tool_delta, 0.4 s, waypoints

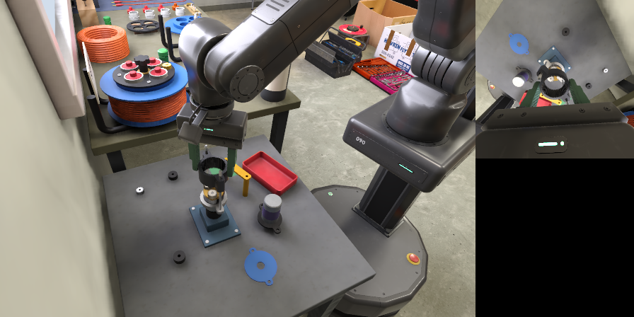R -30 393 393, 0 100 0, -98 0 20, 57. Base. Camera 1265, 3 69 73, 100 -4 0

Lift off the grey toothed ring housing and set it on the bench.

R503509433500500503490 B500500500
